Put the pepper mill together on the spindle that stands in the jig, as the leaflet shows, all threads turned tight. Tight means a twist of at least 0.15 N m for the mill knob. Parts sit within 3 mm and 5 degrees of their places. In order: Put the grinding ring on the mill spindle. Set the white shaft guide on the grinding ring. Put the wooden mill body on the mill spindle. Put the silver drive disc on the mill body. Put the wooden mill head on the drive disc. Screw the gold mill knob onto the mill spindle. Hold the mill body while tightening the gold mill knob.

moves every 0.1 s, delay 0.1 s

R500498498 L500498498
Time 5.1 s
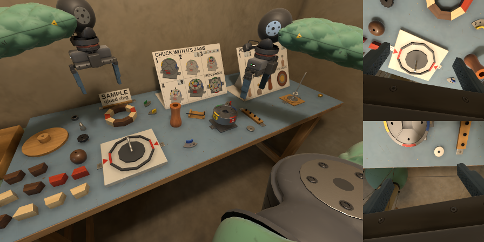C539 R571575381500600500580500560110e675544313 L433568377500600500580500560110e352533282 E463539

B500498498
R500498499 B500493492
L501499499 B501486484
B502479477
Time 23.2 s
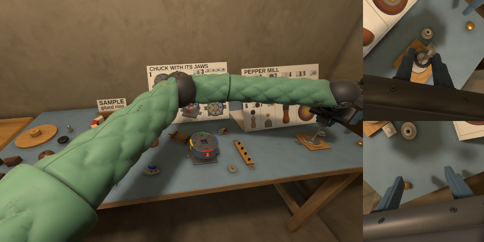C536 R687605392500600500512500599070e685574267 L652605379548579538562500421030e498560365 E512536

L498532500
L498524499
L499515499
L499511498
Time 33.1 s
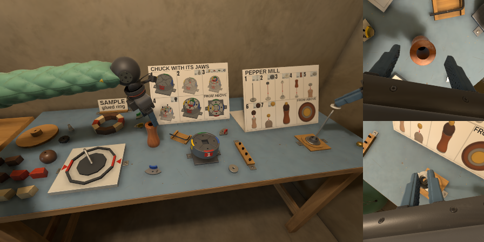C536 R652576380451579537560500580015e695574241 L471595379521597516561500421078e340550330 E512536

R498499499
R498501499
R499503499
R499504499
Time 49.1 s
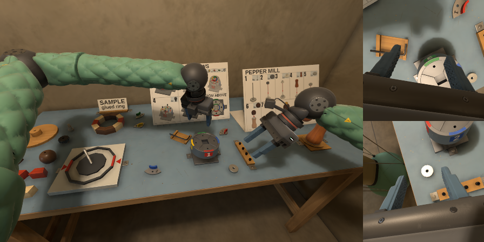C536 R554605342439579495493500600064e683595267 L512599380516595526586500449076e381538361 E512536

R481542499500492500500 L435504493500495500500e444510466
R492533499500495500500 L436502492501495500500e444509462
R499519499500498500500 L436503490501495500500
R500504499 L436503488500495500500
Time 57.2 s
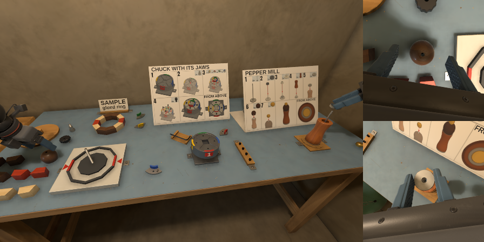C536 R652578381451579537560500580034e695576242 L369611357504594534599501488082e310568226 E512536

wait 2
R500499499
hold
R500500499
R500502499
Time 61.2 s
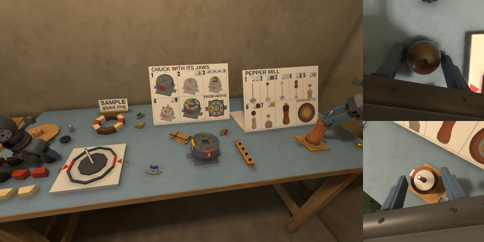C536 R652594381451579537560500580058e695579239 L369625358504594534599500488053e310568226 E512536

L500499499500500500490
L500499499500500500490
L500499499500500500490
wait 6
L499499499
hold
hold
hold
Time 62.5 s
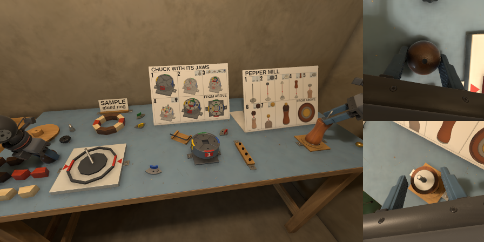C536 R652594381451579537560500580058e695579239 L369625358504594534599500488052e310568226 E512536

R508489493 L502485500
R516479487 L506471501500501500500
R523475483500498499500 L521462503501502500500e498499520
R524482484499495499500 L536463505500503500500e496498533
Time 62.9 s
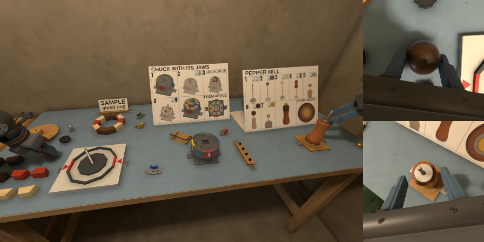C536 R658587376451579536558500581058e696576235 L375614359504594534599501486052e310567229 E512536

R523494490497488496500 L548470509500504500500e496495546
R522505494496482493500 L554478511500504500500e497491553
R520513497496478491500 L556485512500504499500e499488556
R521516497496477491500 L557488510500504499500e503487561
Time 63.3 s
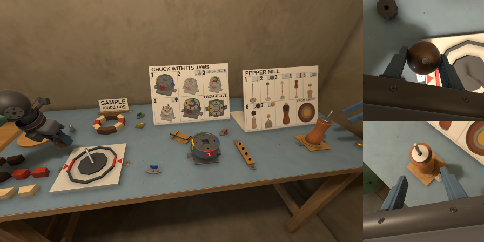C536 R667589374451584521539500592058e695576240 L394606363506594533598501481052e309564248 E512536

R522515497497477491500 L556490509500503500500e504487562
R523515496498476490497 L558490509501503500500
R523515497499476489500 L558492510500503499500
R524516497499476489500 L560492510500503499500
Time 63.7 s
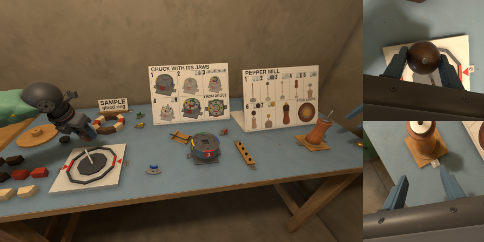C536 R677597373460592501502500600055e693577249 L421602367508594533597500476052e312558274 E512536

R524516499500476489500 L559492511500503500500
R525516499501475488500 L561491511500504500500
R524514499503475489500 L561490511e532482574
R522514499503476489500 L561490510500503499500e537479571
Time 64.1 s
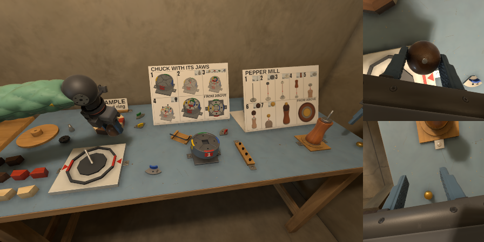C536 R687604372476597492467500595055e692577253 L446599372509594532596500472052e322552302 E512536

R520512499504476490500 L560490510501503500500e540480568
R518511500505476490500 L560491510501504500500e543485565
R517510501506477491500 L559492510500503499500e547486561
R516511501506478492500 L559492510500503499500e549486557
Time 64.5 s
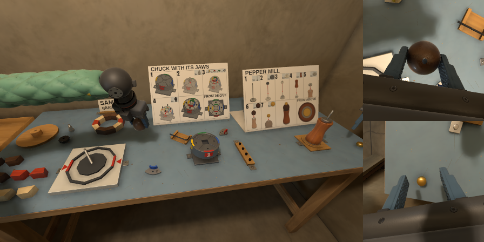C536 R694609373490599492441500581055e692577252 L468596375510594532595501468052e339544328 E512536

R516513501506480493500 L560491511500503499500e554487555
R516514501505484495500 L560491511500504500500e555488551
R513514501504488496500 L559491510e555488546
R509513500504491497500 L559491509501503499500e558491542
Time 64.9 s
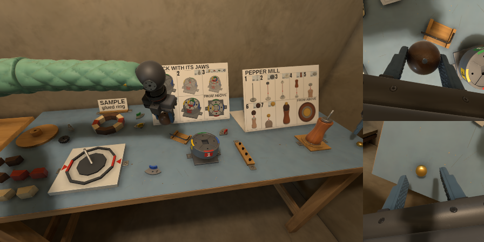C536 R701616373499600498422501563055e692577249 L496593381512594531593501464052e361538348 E512536

R504507500502495498500 L559490508501503499500e557491538
R501500499501498499500 L558490506500504499500e559492534
L559490505500504500500e561493532
L560491504500503500500e562494529
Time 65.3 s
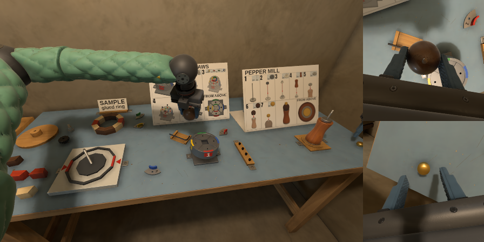C536 R702618373500600500420501560055e692577248 L521590383513594531591501459052e384534362 E512536

L561490502501503499500e563494525
L561490501501503499500
L561489500501503499500
L559489499500503499500
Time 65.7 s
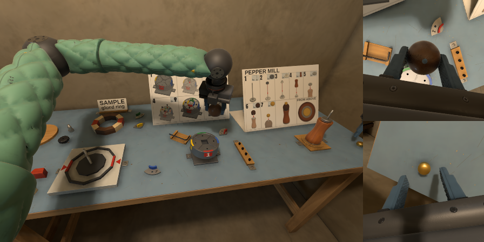C536 R702618373500600500420501560055e692577247 L547586384515594531590500456052e409530371 E512536

L559489497500503499500
L560490497500503500500e565495509
L561490496501504500500
L560489496501504499500
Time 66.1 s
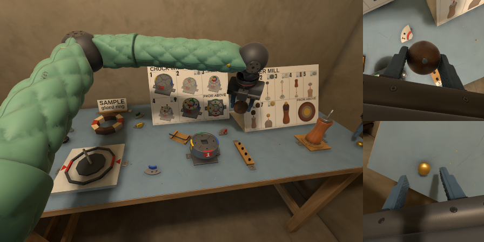C536 R701618373500600500420501560055e692577247 L569583383515594530588501452052e434527374 E512536

L559489496501503499500
L560489497500503499500
L560489497500503499500
L559489497501503499500
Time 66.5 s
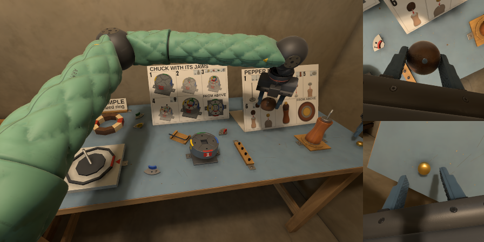C536 R701618373500600500420501560055e691577247 L597579382517594528585500448052e458526373 E512536

L559489496501503499500
L559489496501503499500
L560489497501503499500
L560489497501503499500
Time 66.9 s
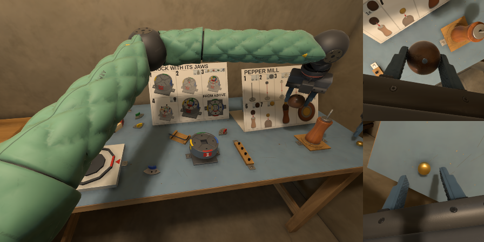C536 R701618373500600500420501560055e691577247 L623575381519594528583500444052e482526368 E512536

L560489497500503499500
L558489497501503499500
L555489497501503499500
L545490498501503499500
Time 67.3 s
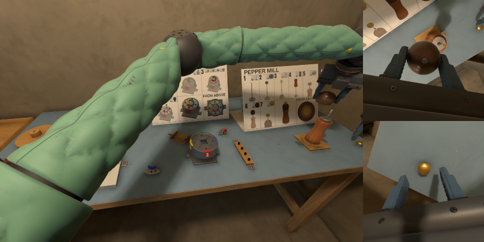C536 R701618373500600500420501560055e691577248 L647572379520594527580500441052e505526358 E512536

L527493499
hold
L497497501
hold
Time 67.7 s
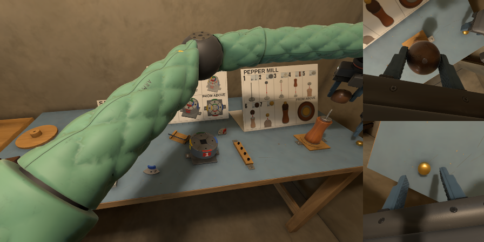C536 R700618373500600500420501560055e691577248 L651571379521594527580500440052e512526354 E512536

hold
hold
L500507498
L499515499
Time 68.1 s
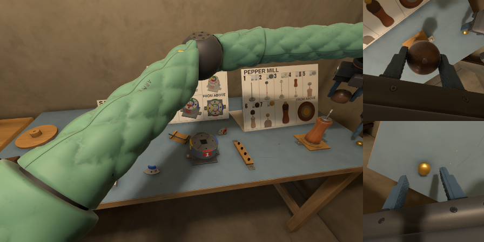C536 R700618373500600500420501560055e691577248 L651572379521594527580500440052e512527354 E512536

L498520499
L498519500
L498512499
hold
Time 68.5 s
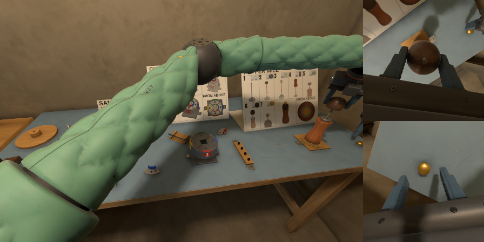C536 R700618373500600500420501560055e691577248 L651580379521594527580500440052e512531355 E512536

hold
hold
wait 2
L497497499
L497497499
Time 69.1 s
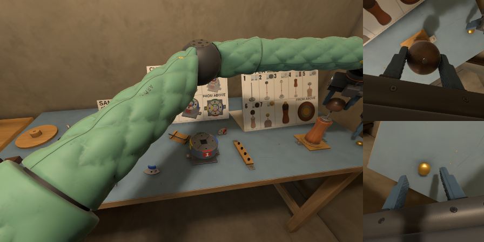C536 R700618373500600500420501560055e691577248 L651580379521594527580500440052e512531355 E512536

hold
hold
hold
L499501499
L499503499
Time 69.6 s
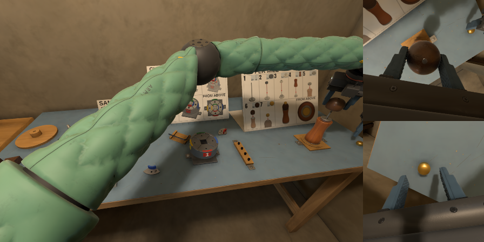C536 R700618373500600500420501560055e691577248 L651580379521594527580500440052e512531355 E512536

L499504499
L498504499
L498504499
L498504499
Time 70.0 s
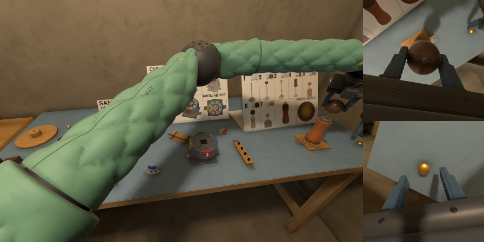C536 R700618373500600500420501560055e691577248 L651583379521594527580500440052e512532356 E512536

L499504499
L499504499
L498502499
L498500499
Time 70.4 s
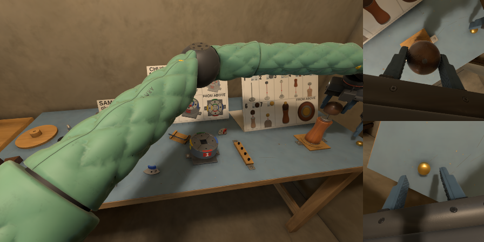C536 R700618373500600500420501560055e691577248 L651585379521594527580500440052e512533356 E512536

hold
hold
L499506499
L499513499
L499515499
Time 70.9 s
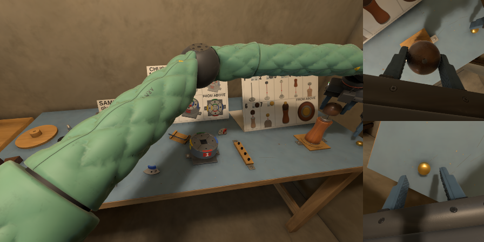C536 R700618373500600500420501560055e691577248 L651587379521594527580500440052e512535356 E512536

L498512499
L498510499
L498509499
hold
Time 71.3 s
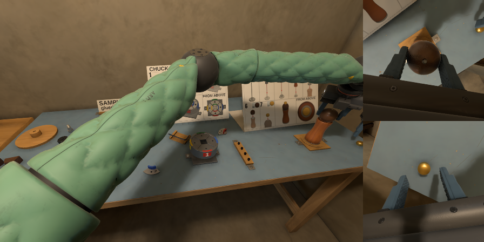C536 R700618373500600500420501560055e691577248 L651593379521594527580500440052e512537357 E512536

hold
L499499499
hold
R498500500500500500494 L499499499500500500524
R498507500
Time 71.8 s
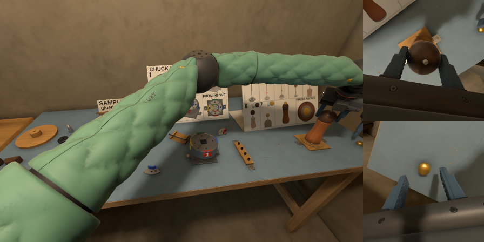C536 R700618374500600500420501560055e691577248 L651594379521594528580500440052e512538357 E512536

R498515500500500500491
R499517499
R498514499
R498509499 L498498499
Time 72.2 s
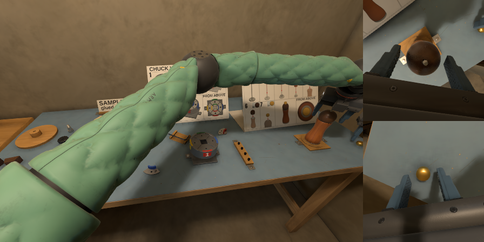C536 R700625373500600499420501560046e690579247 L651594379521594527580500440076e512538357 E512536

R498504500
hold
hold
R499497499500500500460
R499497499500500500460
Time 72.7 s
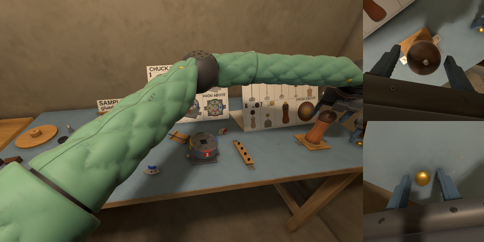C536 R700626374500600499420501560046e690580247 L651594379521594527580500440076e512538357 E512536

R499498499500500500460
R499498499500500500475
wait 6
R498497499
hold
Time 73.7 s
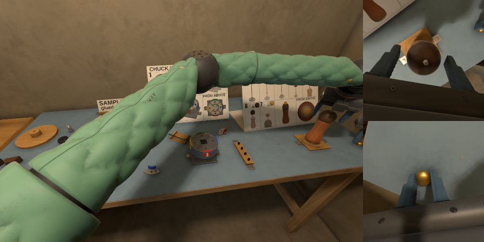C536 R700626374500600499420500560024e690580247 L651594379521594527580500440076e512538357 E512536

hold
hold
R497485500501488500500 L491496489
R495473500501477500500 L484494480
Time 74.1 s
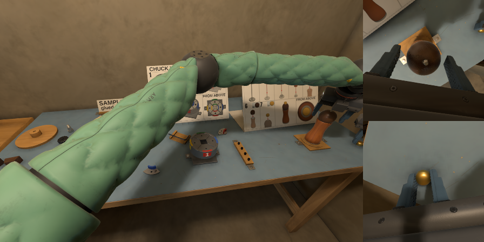C536 R699625374500600500417500555024e690579247 L650594378520594527580500440076e510537357 E512536

R490464500500471500500 L481496479502502498500
R486465500499469500500 L485501485504504496500
R485467501500461500500 L489506493508507494500
R486472501500454500500 L494508499510510492500
